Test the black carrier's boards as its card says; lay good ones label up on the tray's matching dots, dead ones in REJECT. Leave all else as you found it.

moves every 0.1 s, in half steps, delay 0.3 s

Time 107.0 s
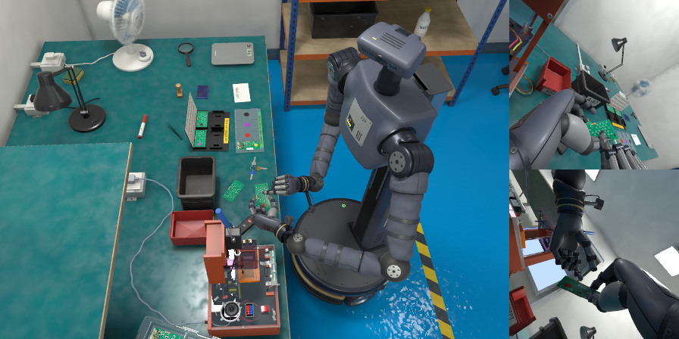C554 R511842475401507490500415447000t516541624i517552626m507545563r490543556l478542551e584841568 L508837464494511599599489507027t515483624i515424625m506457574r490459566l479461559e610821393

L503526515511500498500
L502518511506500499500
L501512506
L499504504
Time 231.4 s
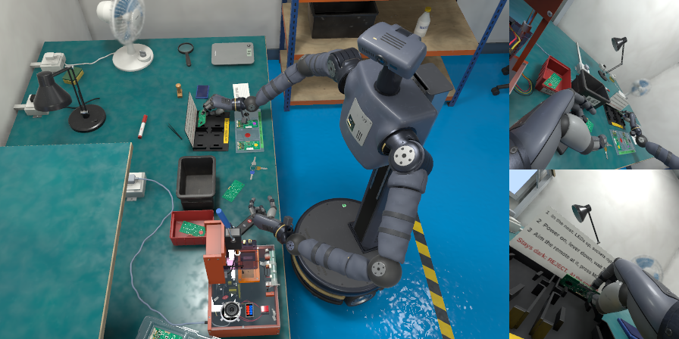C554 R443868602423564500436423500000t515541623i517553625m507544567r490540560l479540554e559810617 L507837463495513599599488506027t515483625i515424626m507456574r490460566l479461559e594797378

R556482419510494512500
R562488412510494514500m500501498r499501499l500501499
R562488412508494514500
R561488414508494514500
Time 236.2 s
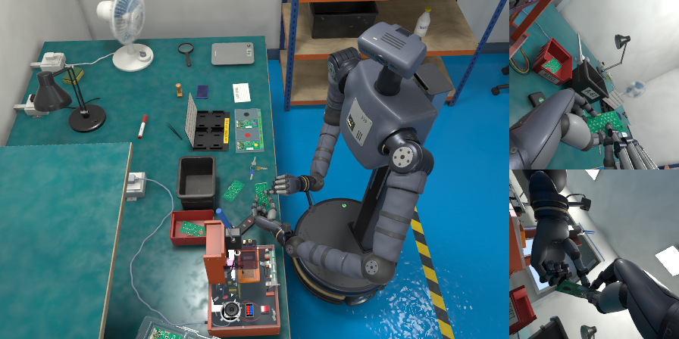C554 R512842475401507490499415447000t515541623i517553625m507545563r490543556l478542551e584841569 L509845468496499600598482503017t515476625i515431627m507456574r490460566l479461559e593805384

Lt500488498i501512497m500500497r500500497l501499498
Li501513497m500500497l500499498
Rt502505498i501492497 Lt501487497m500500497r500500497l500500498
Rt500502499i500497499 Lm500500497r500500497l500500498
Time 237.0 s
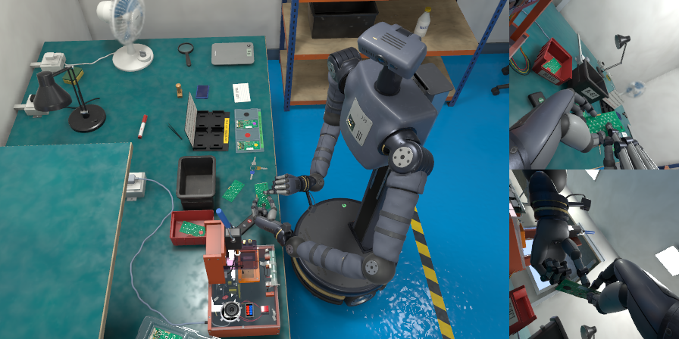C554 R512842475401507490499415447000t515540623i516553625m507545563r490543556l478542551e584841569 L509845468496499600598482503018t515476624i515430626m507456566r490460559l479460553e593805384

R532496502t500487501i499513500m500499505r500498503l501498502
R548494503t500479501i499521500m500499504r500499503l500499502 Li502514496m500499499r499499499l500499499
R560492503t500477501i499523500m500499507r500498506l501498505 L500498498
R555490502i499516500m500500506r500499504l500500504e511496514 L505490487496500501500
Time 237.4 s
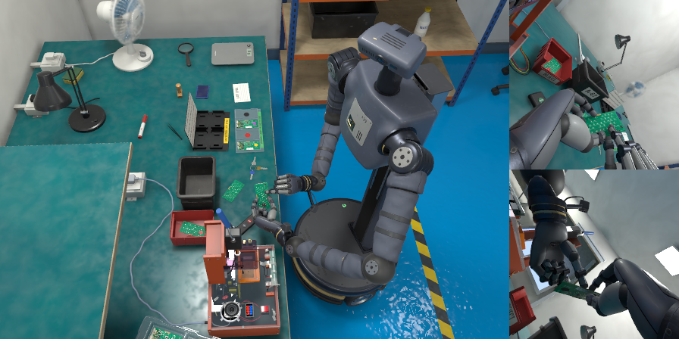C554 R515841476401508490499415447003t515534624i516559625m507545564r490543556l478541552e586841570 L509845468496499600598482503018t515476624i515430626m507456563r491459557l478459551e593805384

R542494502m500500506r500500502l500499502e502496511 L511482474489500504500r500498499
R529498499496502497500r500500502l500500502 L520468449480502506500
R519502498489506492500m500500502r500500502 L528456428474502509500
R502506492481508484500 L536460409469502510500t501485496i502514496
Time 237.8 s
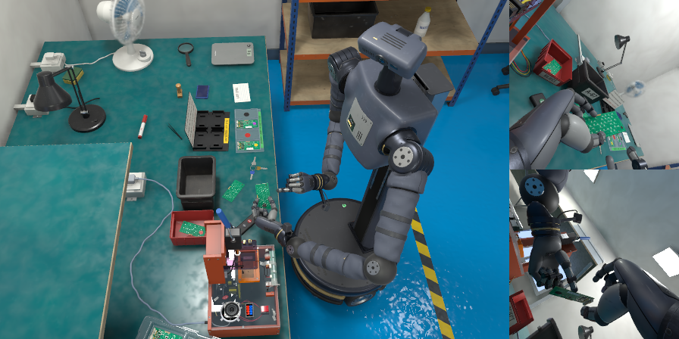C554 R526840476401508490499415447036t515512625i515582625m507544572r490541562l478540556e590840572 L510844466496503600599483504019t515477624i515431625m507455563r490458556l478458551e594803382

R486510489476510479500r500500502l500500502 L539476404465502512500t501482495i502517495
R475514491474512477500r500500502 L537500401465502512500t502480494i503519494
R473516491472512476500 L533520402468502510500t502477493i503522493
R475514491472512476500r500499501l501499501 L525524401470502508500t502476493i503523493
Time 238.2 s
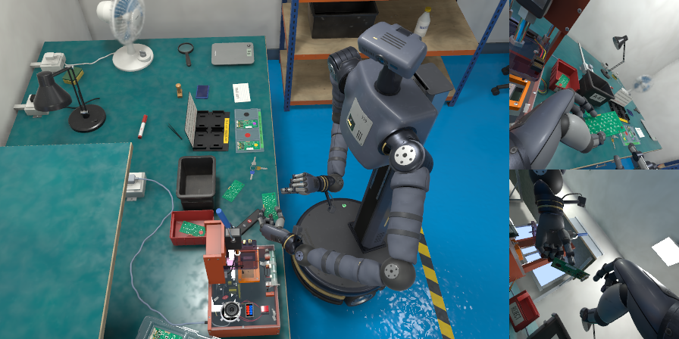C554 R527841475402517494487410459037t515511625i515583625m507544574r490541564l478540558e593840567 L517837448496524597600492506019t515477624i515431625m507455563r490457555l478458551e604786371

R475514491472512476500 L514520397474502507500
R475514491472512474500 L502514393479502504500
R475514491472512474500e491502464 L494508391483502503500
R475514491472512476500e469506472 L491506397485502501500t501483496i502516496
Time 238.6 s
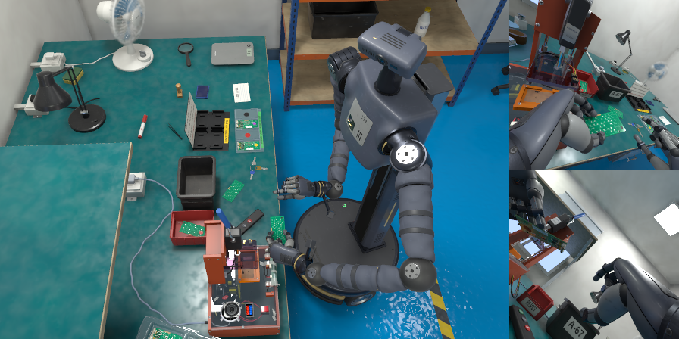C554 R522845473405533497469407480037t515511625i515583625m507544574r490540566l479539560e595841558 L522842426495545589600500506018t515477624i515431625m507455563r490457555l478458551e612778368

R473514491474512477500e458506474 L490504404487502502500t501489497i502510497
R473514493474512477500e458504476 L491502429490500500500
R475514493472512476500e457502478 L497502455494500501500
R475514493472512474500e456500477 L498500479
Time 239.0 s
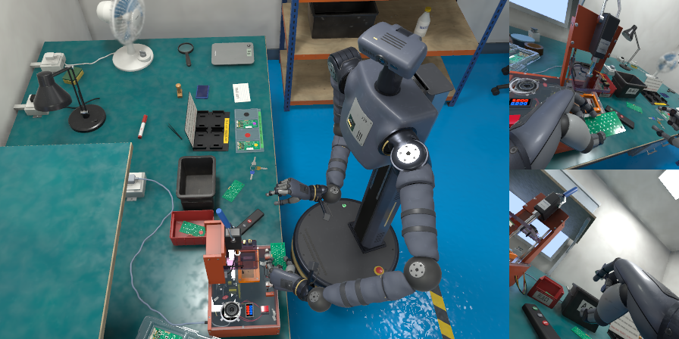C554 R516849471413548497452413502037t515511625i515583625m507544574r490540566l479539560e590842551 L520844403495555584600502504018t515477624i515431625m507455563r490457555l478458551e612776368

R475514493472512474500e455500479
R473514493472512476500e455498481 L500500500498500500500
R473514493474512477500e452496483
R473514493474512477500e452494485
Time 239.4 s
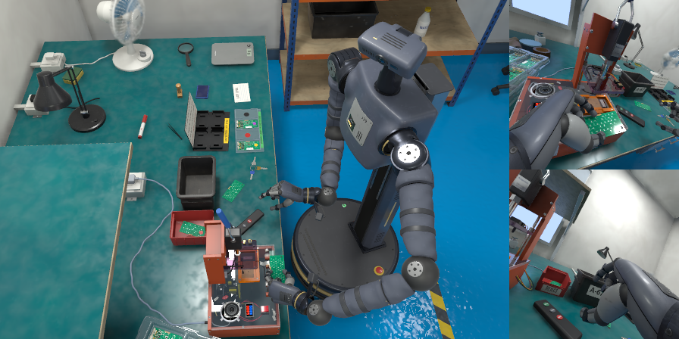C554 R511853470422562493438425524037t515511625i515583625m507544574r490540566l479539560e581842547 L520844397495557582600503504019t515477624i516431625m507455563r490457555l478458551e611775368

R474516495472512474500e454494487 L500500502
R474516495472512474500e453494489
R473514495472512476500e453492491
R473516495472512476500e452490493
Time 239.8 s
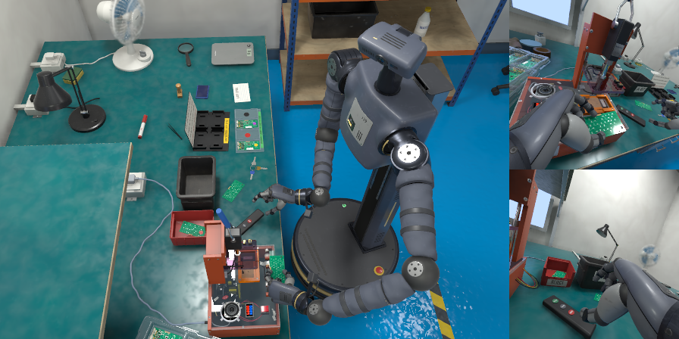C554 R506857468433573486430444543037t515511625i515583625m507544574r490540566l479539560e571841543 L520844397495558582600503504019t515477624i516431625m507455563r490457555l478458551e611775368

R474516495474512477500e463492493
R474516495474512477500e466492496
R474516495472512474500e474492495
R474516495474512477500e487494495
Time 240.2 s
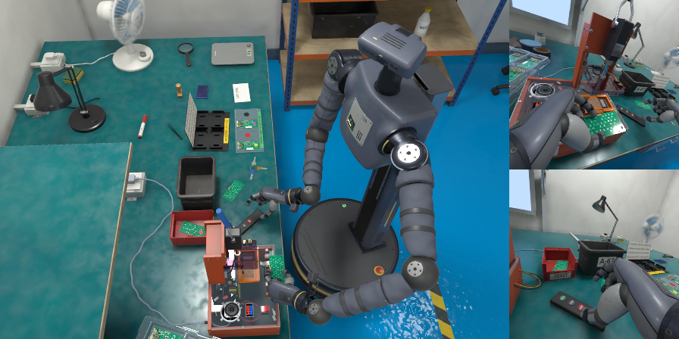C554 R501860466444579475426467559037t515511625i515583625m507544574r490540566l479539560e562839542 L520844397495558582600503504019t515477624i516431625m507455563r490457555l478458551e611775368

R476514495476510479500e486496497
R482510497481506484500e484496501
R488506500488504489500e483496503
Re489496502
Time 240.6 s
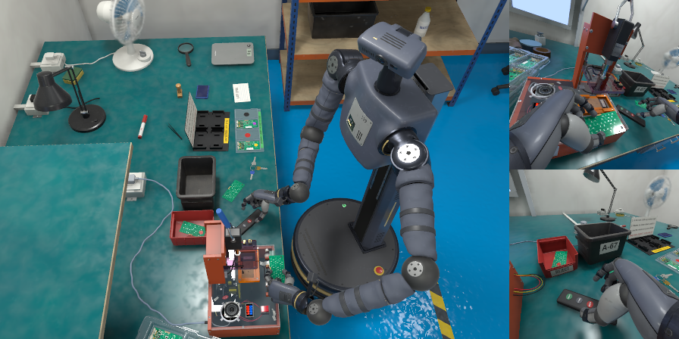C554 R496864464456582464429492569037t515511625i515583625m507544574r490540566l479539560e557838541 L520844397495558582600503504019t515477624i516431625m507455563r490457555l478458551e611775368

R498502500
hold
hold
R502510500 L488502500
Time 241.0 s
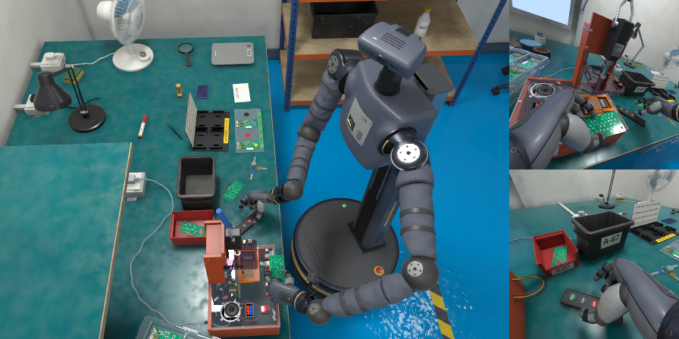C554 R494865464459582460430499571037t515511625i515583625m507544574r490540566l479539560e555837542 L520844397495558582600503504019t515477624i516431625m507455563r490457555l478458551e611775368

R502522500500498498500 L470504498
R502534500 L443508497498500498500
R500540500498498498500 L423514499497500495500
R500536498498498500500 L413516506497500495500
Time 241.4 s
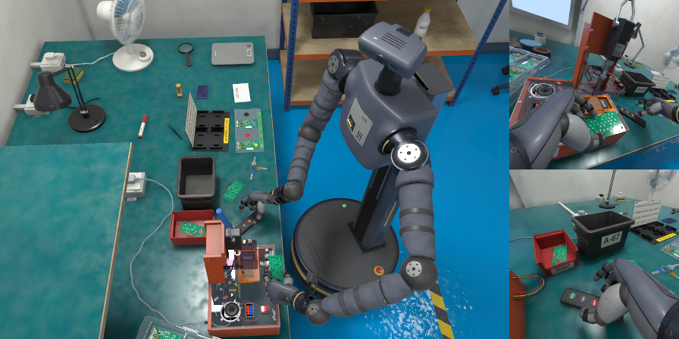C554 R495867464459582460429499571037t515511625i515583625m507544574r490540566l479539560e556837542 L517845397495557582600503504019t515477624i516431625m507455563r490457555l478458551e608776368

R500530500 L420516513497500495500t501487497i501512497
R502524500 L446516528497500493500t501485497i502515496
R502518500 L470516539497502493500t501482496i502517495
L485514538497500495500t501481495i502518495
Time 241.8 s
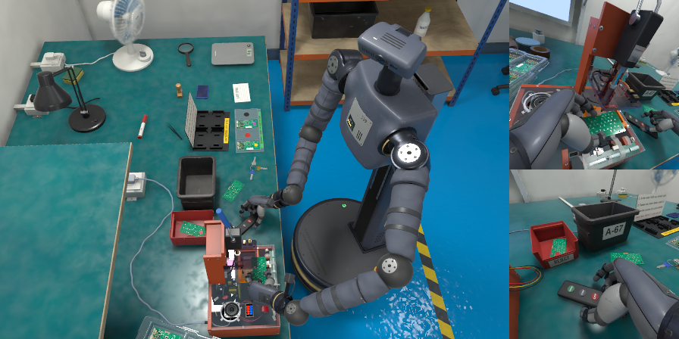C554 R495875464460582459428500570037t515511625i515583625m507544574r490540566l479539560e557838542 L500848398498559581600499503019t515477624i516431625m507455563r490457555l478458551e592780373

R502502500 L490514529495500495500
R500500500 L497514518493500497500
L499510506490500498500
L498506500
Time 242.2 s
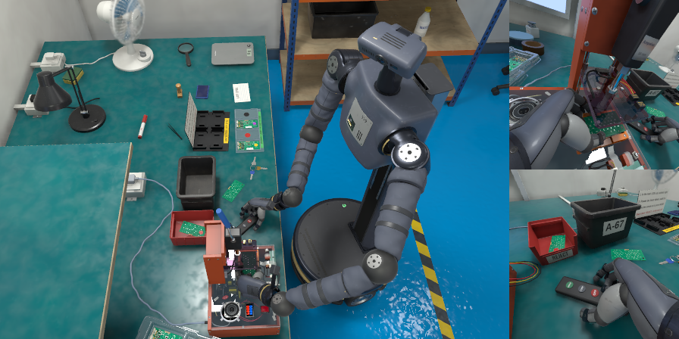C554 R495877464460582459428500570037t515511625i515583625m507544574r490540566l479539560e558838542 L496851405501561579600495503019t515477624i515431625m507455563r490457555l478458551e586781375

L496502497495500503500
L498502500497500506500
L500502500497498506500t502480495i503519495
L502502500497498506500
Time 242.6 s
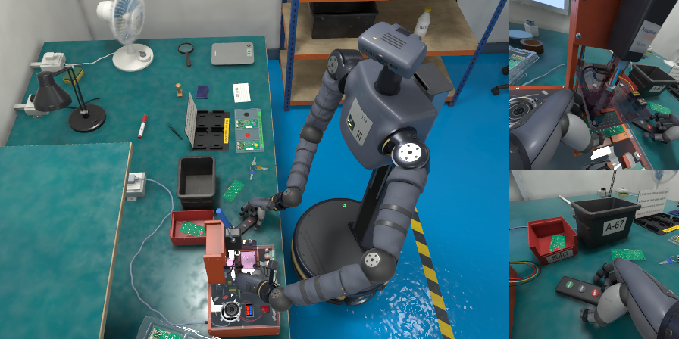C554 R495877464460582459428500570037t515511625i515583625m507544574r490540566l479539560e558838542 L495853406501565576600495503019t515477624i515431625m507455563r490457555l478458551e585781375

L502502500499500506500
L502500502499500504500
Li502520494
Lt501479494i502521493
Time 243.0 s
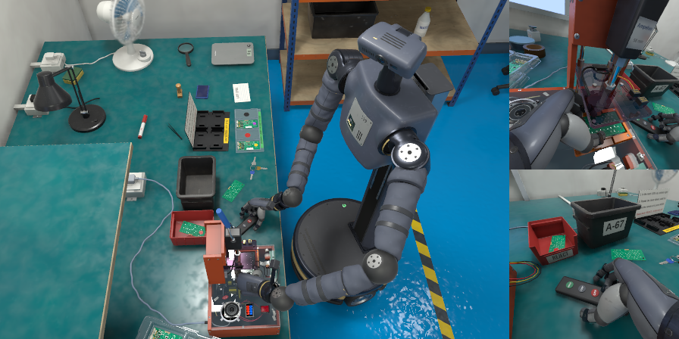C554 R495877464460582459428500570037t515511625i515583625m507544574r490540566l479539560e557838542 L495854406498566575600499504018t515476624i516430626m507455563r490457555l478458551e587781375

hold
Rt500504500i500496500
Rt500511500i500488500 Lt501485496i503515496m500500503r500501502l501501502
Rt500511500i500488500 Lt500497499i501503499m500501506r500502506l501501503
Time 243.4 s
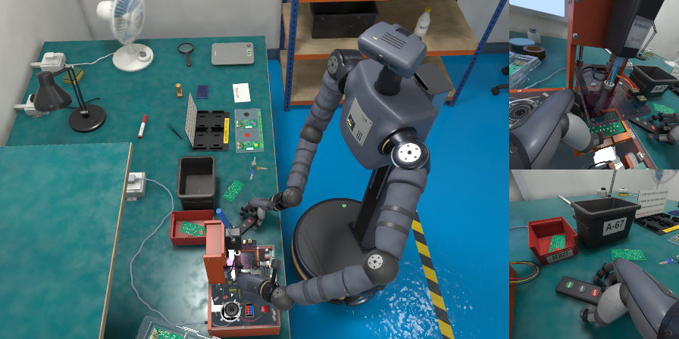C554 R495877464460582459428500570037t515511625i515583625m507544574r490540566l479539560e557838542 L495854406497567575600500504018t516476624i515430625m507455563r490457555l478458551e587781375

Rt500511500i500488500 Lt499505500i500495500m499501510r500502509l501503506
Rt500502500i500499500 Lt499506500i499493500m499501508l501502507
Rt500505499i501494499r500500499l500501499 Lt500507500i500493500m500500502r500501504l500501505
Rt501515496i502484496m500500497r500500497l500500498 Lt499506500i500497500m500500502r500500502
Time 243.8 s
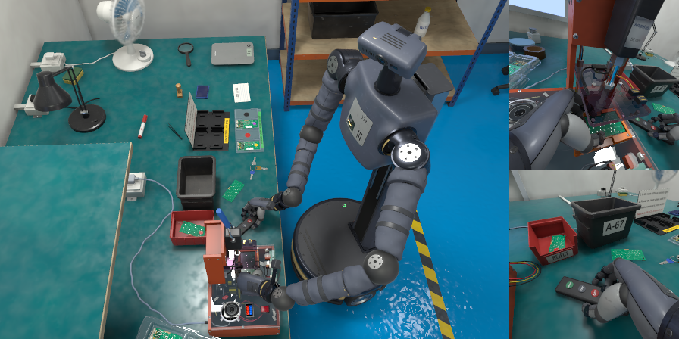C554 R495877464460582459428500570021t515521625i515572626m507544574r490540566l479539560e557838542 L495854406497567575600500504018t515477624i515430625m507456569r490459561l479460554e587781375

Rt502523493i504475492l501500497 Lm500500502l500500501
Rm500500497r500500497l501500497 Li500501500r500500501
Rt502525492i503474491m500500497r500500497
Rm500500497r500500497l501500497 Lt499501501
